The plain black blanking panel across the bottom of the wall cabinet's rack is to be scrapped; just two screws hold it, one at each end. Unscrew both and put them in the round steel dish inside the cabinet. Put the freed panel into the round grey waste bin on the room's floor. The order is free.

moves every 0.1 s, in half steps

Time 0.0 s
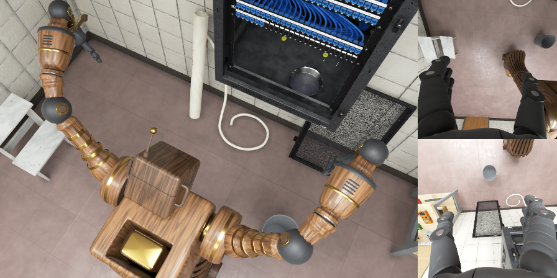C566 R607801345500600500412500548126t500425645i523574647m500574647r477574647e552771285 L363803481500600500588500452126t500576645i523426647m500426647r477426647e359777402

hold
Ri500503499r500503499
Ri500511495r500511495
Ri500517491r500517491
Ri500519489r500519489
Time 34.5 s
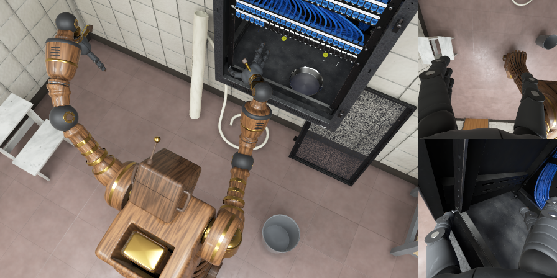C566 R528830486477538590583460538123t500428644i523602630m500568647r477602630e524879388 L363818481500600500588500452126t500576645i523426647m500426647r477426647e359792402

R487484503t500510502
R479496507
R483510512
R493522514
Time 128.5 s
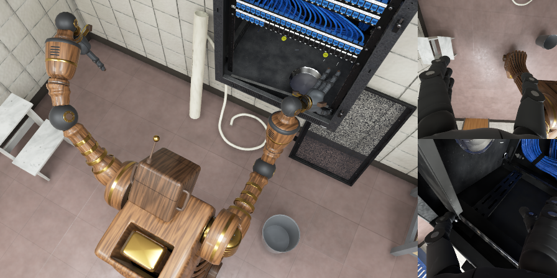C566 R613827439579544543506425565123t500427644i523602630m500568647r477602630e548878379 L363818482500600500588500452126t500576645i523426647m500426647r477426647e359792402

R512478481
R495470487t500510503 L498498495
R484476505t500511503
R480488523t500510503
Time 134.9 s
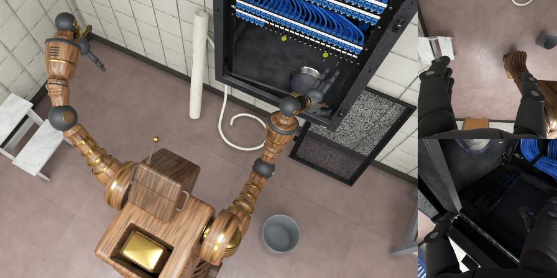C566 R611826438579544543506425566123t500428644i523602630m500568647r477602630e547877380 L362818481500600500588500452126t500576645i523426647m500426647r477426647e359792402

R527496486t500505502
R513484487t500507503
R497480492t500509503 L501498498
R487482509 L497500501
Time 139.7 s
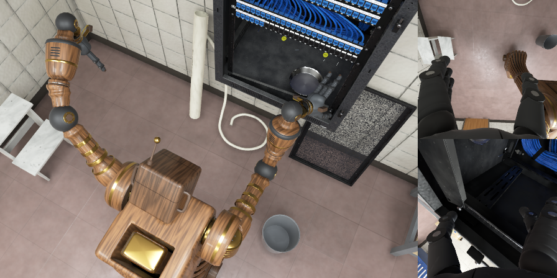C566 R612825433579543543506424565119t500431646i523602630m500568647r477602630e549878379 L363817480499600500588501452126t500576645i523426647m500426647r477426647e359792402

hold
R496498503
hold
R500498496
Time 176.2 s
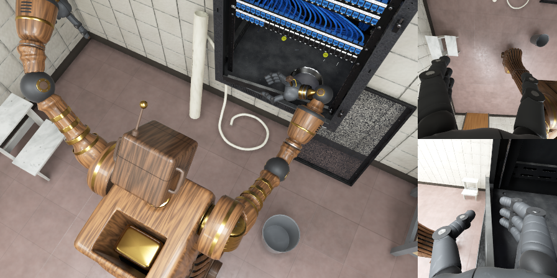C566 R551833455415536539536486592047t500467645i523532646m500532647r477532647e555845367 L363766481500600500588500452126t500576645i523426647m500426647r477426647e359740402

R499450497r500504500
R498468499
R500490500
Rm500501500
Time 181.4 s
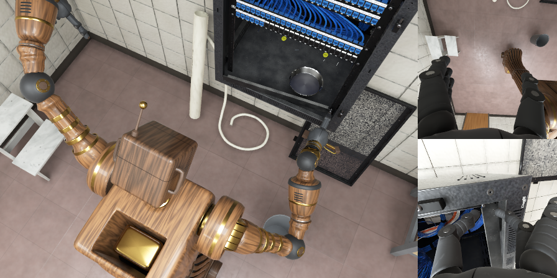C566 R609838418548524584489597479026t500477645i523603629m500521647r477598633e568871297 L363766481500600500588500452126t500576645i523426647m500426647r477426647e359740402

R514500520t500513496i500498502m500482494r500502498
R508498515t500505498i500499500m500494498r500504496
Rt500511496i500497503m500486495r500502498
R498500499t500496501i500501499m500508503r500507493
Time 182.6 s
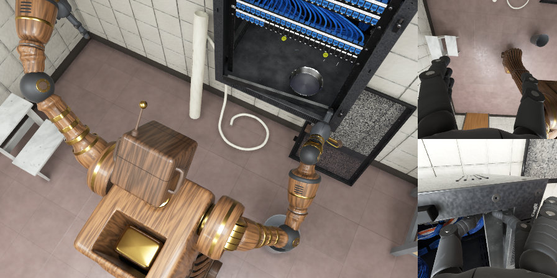C566 R612839424549523584490597479015t500482644i523599632m500515645r477600631e565874307 L363766481500600500588500452126t500576645i523426647m500426647r477426647e359740402

R504498504t500509497i500501499m500487495r500500499
R501498503t500499501i500504497m500502502r500502498
Rt500506499i500502498m500492498r500499500
Rt500506498i500498501m500492497r500498502
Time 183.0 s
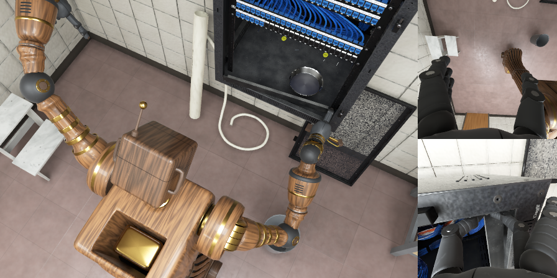C566 R613838425549523584490597479010t500485644i523601631m500512645r477599632e565875309 L363766481500600500588500452126t500576645i523426647m500426647r477426647e359740402

Rt500509497i500494505m500487495r500495504
Rt500513495i500494505m500482492r500494504
Rt500510496i500494505m500487494r500493505
R502496501t500507498i500494505m500494498
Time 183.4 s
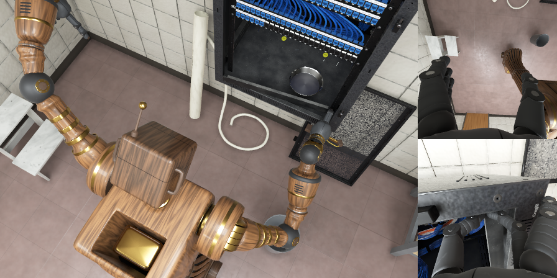C566 R612838424549524584490597478001t500488643i523595635m500507643r477595635e565874308 L363766481500600500588500452126t500576645i523426647m500426647r477426647e359740402

R503494504i500494504m500493497r500493505
R509492500t500504499m500494498
R514492498t500502500m500496499
R514504498t500500501i500497502m500498500r500493504
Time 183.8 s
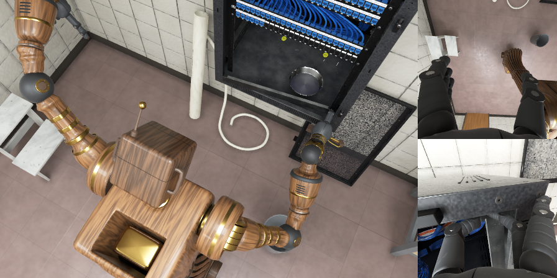C566 R613837423548525584489597478000t500491642i523592638m500509645r477593637e566873308 L362766481500600500588500452126t500576645i523426647m500426647r477426647e359740402

R510518503t500498501i500500501m500499500r500495503
R503518508t500498501i500502498
R496514513t500494502i500509493m500507502r500506496
R491510518t500494502i500509493r500508494
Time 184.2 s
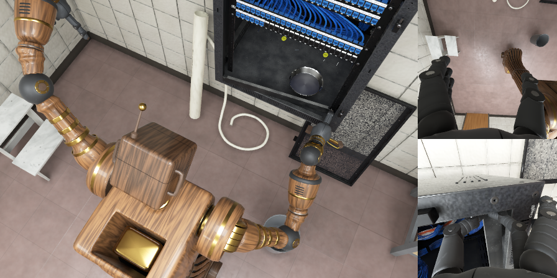C566 R612839423549523584490597479006t500486644i523596635m500510645r477593637e565874307 L363765480500600500588500452126t500576645i523426647m500426647r477426647e359740402

R488506521t500494502i500511491r500509493
R489494517i500506495r500510492
R497480505i500503497r500506495
R507482495t500501500r500503498
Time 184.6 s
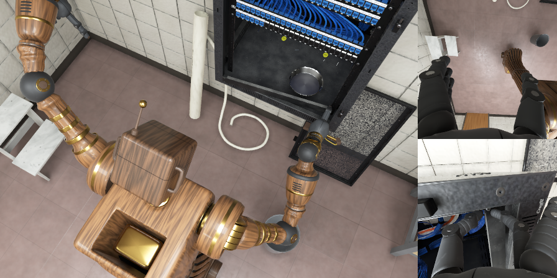C566 R611837426549523584490597479014t500483645i523603629m500514646r477603629e564875311 L363766482500600500588500452126t500576645i523426647m500426647r477426647e359740402

R514492489
R519498489m500499500
R518500491t500501499
R509512495m500496499
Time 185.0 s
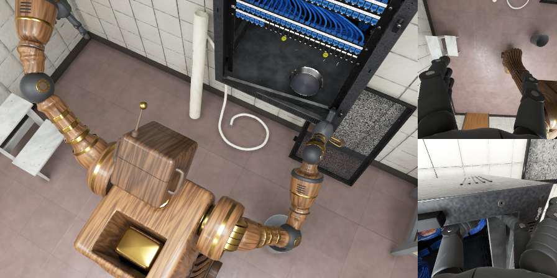C566 R614837424549523584490597479014t500483645i523603629m500516647r477602630e566873308 L363766481500600500588500452126t500576645i523426647m500426647r477426647e359740402

R501524498m500496499
R492518503t500501500m500499500
R486504506
R484502510
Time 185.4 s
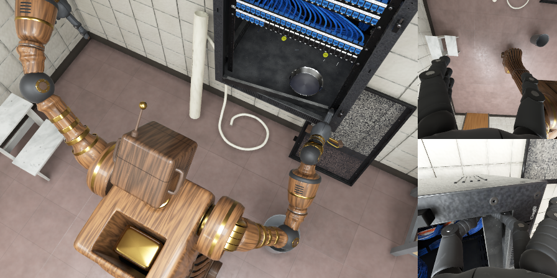C566 R613840424549523584490597479015t500481646i523603629m500514647r477601630e565875307 L363766481500600500588500452126t500576645i523426647m500426647r477426647e359740402

R484502510t500504499
R489490508t500505499
R498478504t500505499
R506482496t500503499
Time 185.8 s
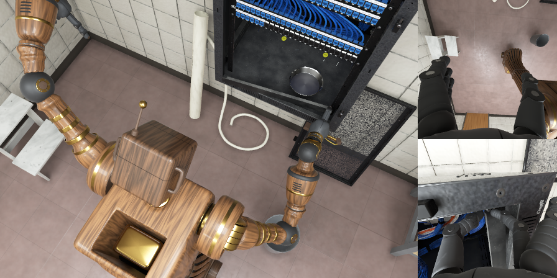C566 R611837426549523584490597479012t500485645i523603629m500515647r477601630e564875311 L363766481500600500588500452126t500576645i523426647m500426647r477426647e359740402

R512492490t500501500
R517496488t500499500
R517500488
R510512494m500495498
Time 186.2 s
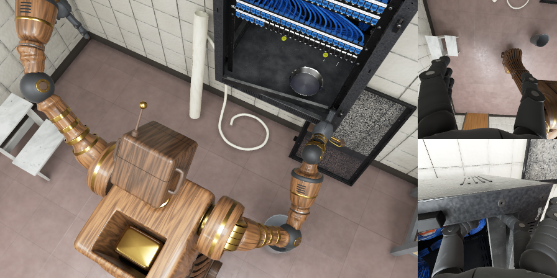C566 R614837424549523584490597479013t500485645i523603629m500516647r477601630e567873308 L363766481500600500588500452126t500576645i523426647m500426647r477426647e359740402

R501522498
R491518505m500499499
R487506509
R484504510
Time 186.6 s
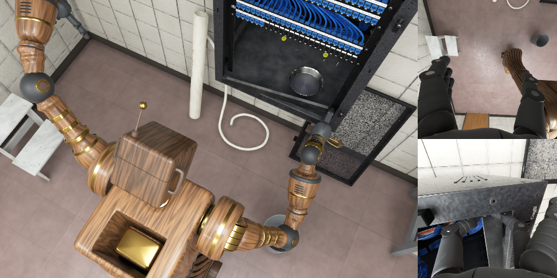C566 R613840424549523584490597479014t500481646i523603629m500513646r477601630e565875308 L363766481500600500588500452126t500576645i523426647m500426647r477426647e359740402

R484502510t500504499m500501501
R490490506
R499478502t500504499
R506480496
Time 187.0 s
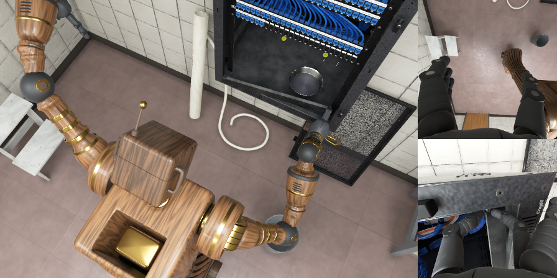C566 R611837426549523584490597479012t500485645i523603629m500515647r477601630e564876311 L363766481500600500588500452126t500576645i523426647m500426647r477426647e359740402

R512494490t500501500
R509504491t500499500
R504508497t500499500m500497499
R500508500m500497499
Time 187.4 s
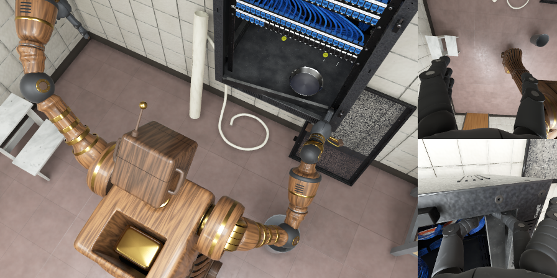C566 R613838425549523584490597479012t500484645i523603629m500515647r477601630e565874309 L363766481500600500588500452126t500576645i523426647m500426647r477426647e359740402

Rm500499499
hold
hold
R500494500
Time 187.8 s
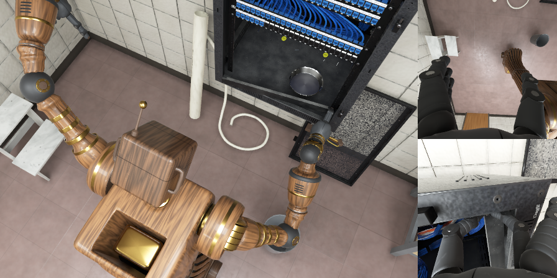C566 R613838425549523584490597479012t500484645i523603629m500514646r477601630e565875309 L363766481500600500588500452126t500576645i523426647m500426647r477426647e359740402

R501492498
R504492496
R511494492
R510506494
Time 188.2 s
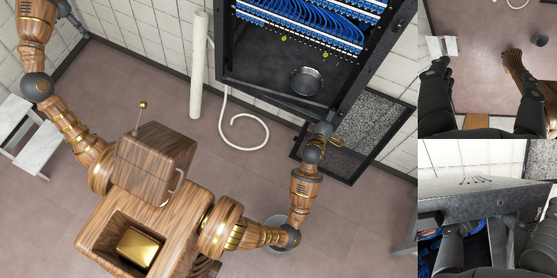C566 R614837424549523584490597479013t500484645i523603629m500515647r477601630e566873308 L363766481500600500588500452126t500576645i523426647m500426647r477426647e359740402

R504520497m500498500
R494518504
R486506506
R482504509
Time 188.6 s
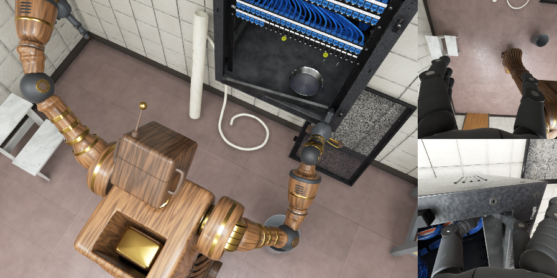C566 R613840424549523584490597479015t500481646i523603629m500514647r477601630e565875307 L363766481500600500588500452126t500576645i523426647m500426647r477426647e359740402

R483502512t500504499
R491490509
R499478502t500505499
R507480495t500502499
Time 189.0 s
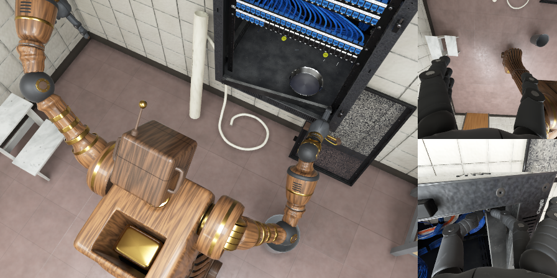C566 R611837426549523584490597479011t500485645i523603629m500514647r477601630e563876311 L363766481500600500588500452126t500576645i523426647m500426647r477426647e359740402

R512494490
R509504491t500499500
R504508497
R500506500
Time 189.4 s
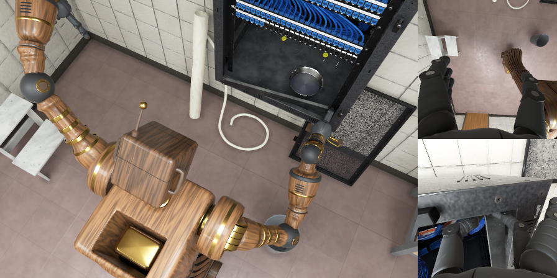C566 R613838425549523584490597479012t500485645i523603629m500514647r477601630e565874309 L363766481500600500588500452126t500576645i523426647m500426647r477426647e359740402

hold
hold
hold
R500502500t500497500m500503500
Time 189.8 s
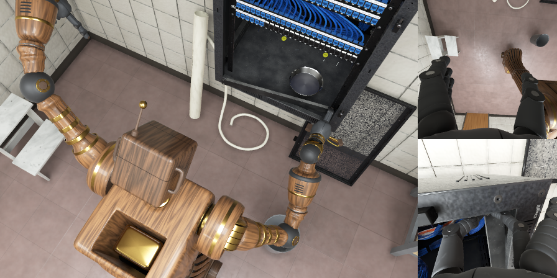C566 R613838425549523584490597479012t500484645i523603629m500514647r477601630e565875309 L363766481500600500588500452126t500576645i523426647m500426647r477426647e359740402

hold
R502502501
R501500503t500504500m500495500
hold
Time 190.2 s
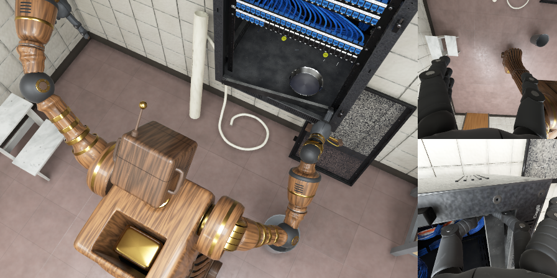C566 R613839425549523584490597479013t500484645i523603629m500515647r477601630e564875309 L363766481500600500588500452126t500576645i523426647m500426647r477426647e359740402

hold
Rt500499500m500494500
Rt500501500m500497499
Rt500504499i500497502m500493497r500499500
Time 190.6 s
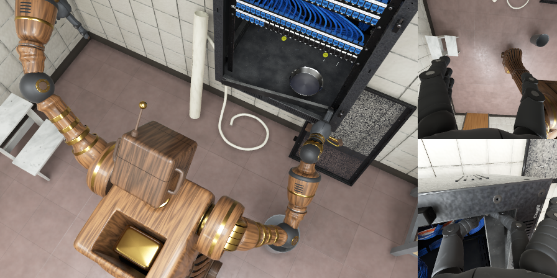C566 R613839425549523584490597479008t500485645i523603629m500511647r477601630e564875309 L363766481500600500588500452126t500576645i523426647m500426647r477426647e359740402

Rt500508497i500494505m500489495r500496503
Ri500494505r500493506
Rt500509497i500494505r500493506
Rt500508497i500494505r500492506
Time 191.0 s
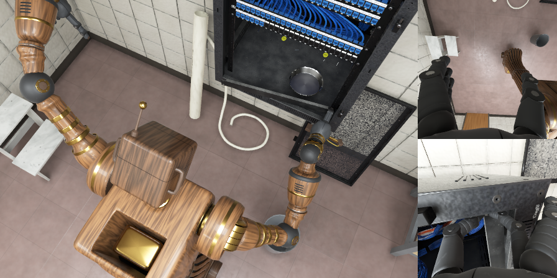C566 R613839425548524584490597478006t500485645i523598633m500509646r477598633e565875309 L363766481500600500588500452126t500576645i523426647m500426647r477426647e359740402

Ri500494505r500492506
Ri500494505
hold
hold
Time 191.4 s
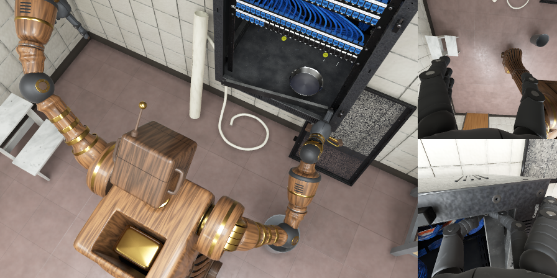C566 R613839425549524584490597478006t500485645i523597634m500509646r477597634e565875309 L363766481500600500588500452126t500576645i523426647m500426647r477426647e359740402

L524504496500494496500t500497501i500501501m500501501r500501501
Rt500509497i500493505 L547510490502486492500t500492503i500504502m500504502r500504502
L563518484501478489500t500496502i500502501m500502501r500502501
L573528478497470483500t500488504i500507502m500507502r500507502
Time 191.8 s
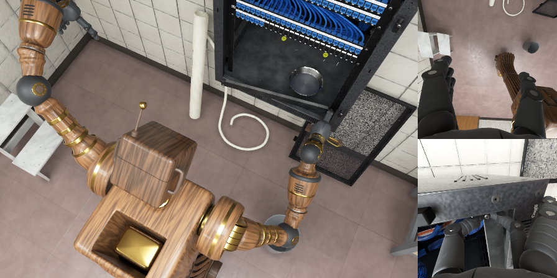C566 R613839425548525584489597478000t500489644i523596635m500506645r477596635e565875309 L374769478506600501593494464125t500571647i523428648m500428648r477428648e358739399

Rm500492497r500493505 L574540472493464479500t500500498i500501499m500501499r500501499
Ri500493505r500493505 L570550466489462477500t500496498i500506499m500506499r500506499
L562556464484460474500t500499499i500499499m500499499r500499499
Rm500491496 L557560461478458471500t500489502i500505501m500505501r500505501
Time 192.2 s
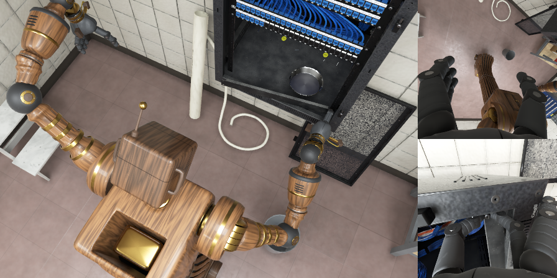C566 R613839424548525584489597478000t500489644i523595635m500506645r477596635e565875309 L389780470525597496597475494116t500567646i523432647m500432647r477432647e350742394

L552566463475460470500t500499499i500503499m500503499r500503499
L549570464470462470500t500496498i500507499m500507499r500507499
L547572468466464470500t500497498i500505499m500505499r500505499
L545572471463466471500t500495500i500501500m500501500r500501500
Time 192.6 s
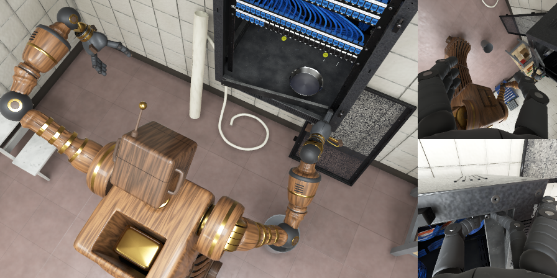C566 R613839424548525584489597478000t500489644i523595636m500506645r477596635e565875309 L400794463546588487587458525105t500562646i523439647m500439647r477439647e336757395

L545566477464472473500t500502499i500502499m500502499r500502499
L545558482468478475500t500500499i500504499m500504499r500504499
L543550485470482479500t500493499i500510500m500510500r500510500
L536536491477486484500t500492501i500503501m500503501r500503501
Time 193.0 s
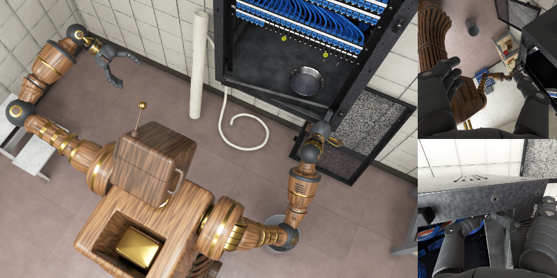C566 R613839425548525584489597477000t500489644i523595635m500506645r477596635e565875309 L411807458566571476570453553095t500558645i523445647m500445647r477445647e326783402

L529528494481490488500t500500499i500503500m500503500r500503500
R503496504 L529526496483492489500t500499500i500503500m500503500r500503500
L529526496481492488500
L536530495478492487500t500497500i500504500m500504500r500504500e508622533
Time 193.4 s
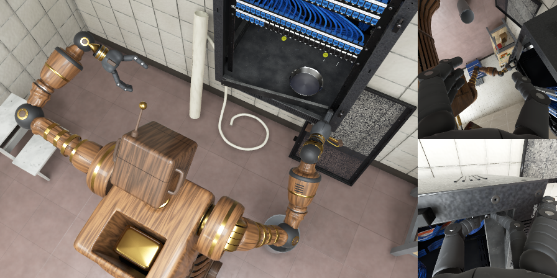C566 R613839424548525584489597478000t500489644i523595636m500506645r477596635e565875309 L418813456574561471562455565091t500556645i523448647m500448647r477448647e325798407

L558542495469488482500t500495500i500504500m500504500r500504500e524648541
L578548496459486480500i500505500m500505500r500505500e537644534
L580542497458486481500t500496500i500505500m500505500r500505500e550632529
L577532498462488486500t500496500
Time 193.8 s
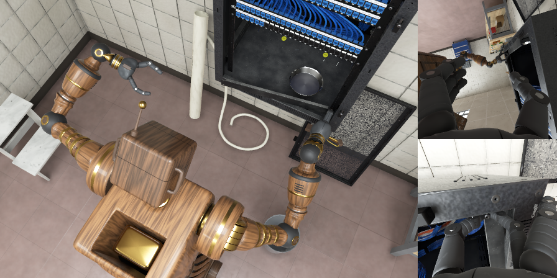C566 R613839425549525584489597477000t500489644i523595636m500506645r477596635e565874309 L434822455585540464549469581081t500552645i523453647m500453647r477453647e333829415

L579530499461486489500t500491500i500505500m500505500r500505500
L585530500453486490500t500496500
L592530499450486493500t500492500i500505500m500505500r500505500
L598532499447484498500t500498500i500505500m500505500r500505500
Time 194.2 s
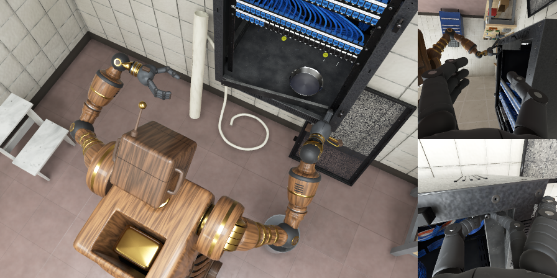C566 R613839425549525584489597477000t500489644i523595636m500506645r477596635e565875309 L454828455591521463538498592070t500546645i523458647m500458647r477458647e352856418

L597532497445484504500t500492500i500505500m500505500r500505500
L594532495445484508500t500496500i500505500m500505500r500505500
L590534493445482511500t500491500i500505500m500505500r500505500
L585536491448482515500t500495500i500505500m500505500r500505500
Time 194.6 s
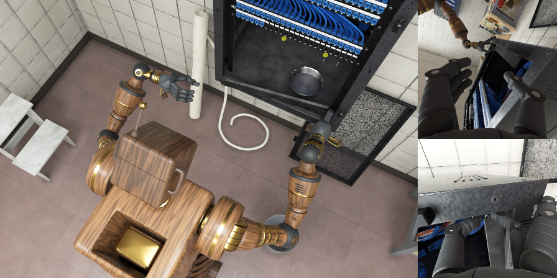C566 R613839425549525584489597477000t500489644i523595636m500506645r477596635e565875309 L475835453594511468525539589059t500540645i523463647m500463647r477463647e375874415

L580536488448482519500t500490500i500505500m500505500r500505500
L575536488447480521500t500495500i500505500m500505500r500505500
L569536487450478520500t500495500i500505500m500505500r500505500
L563536486452478521500t500494500i500505500m500505500r500505500
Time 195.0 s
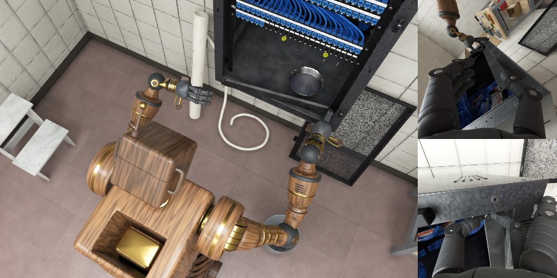C566 R613839424549525584489597477000t500489644i523595636m500506645r477596635e565875309 L491843451596514478505572569047t500534645i523469647m500469647r477469647e394884407

L557534488452476521500i500505500m500505500r500505500
L550530489454472522500t500494500i500505500m500505500r500505500
L542528492454470520500t500494500i500505500m500505500r500505500
L531522495461472516500t500494500i500505500m500505500r500505500
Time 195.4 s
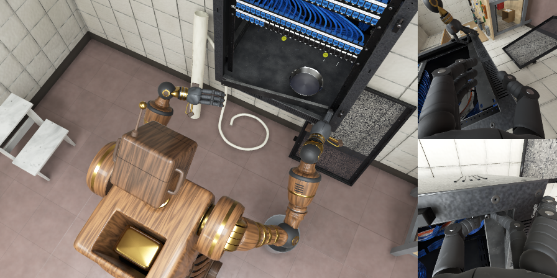C566 R613839424548525584489597477000t500489644i523595636m500506645r477596635e565875309 L502850449597523492482591538035t500527645i523474647m500474647r477474647e409889397

L526516506470478512500t500494500i500505500m500505500r500505500
L523508525484488505500t500490497i500505499m500505499r500505499
L521502535t500498500i500501500m500501500r500501500
L511500523i500501500m500501500r500501500
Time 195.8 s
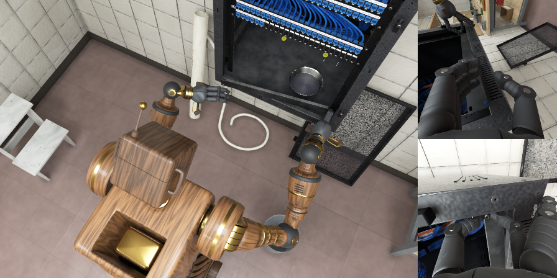C566 R613839425548525584489597478000t500489644i523595636m500506645r477596635e565875309 L506852454597526497476593526024t500521644i523478646m500478646r477478646e416889396

L503500508t500502501
hold
L500500500
L502500505
